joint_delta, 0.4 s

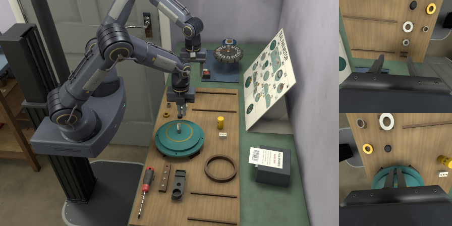R joints -23 47 5 95 -29 51 -42, 454 -9 87, 0 0 -100, 100 0 0, 8. L joints 8 33 20 96 -35 62 -62, 484 193 146, 0 0 -100, -100 0 0, 60. Torso joints 529. Base. Camera 605 -986 958, -15 74 -66, 99 15 -6

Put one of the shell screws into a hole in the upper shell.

R502513495505493479505492 B500500500
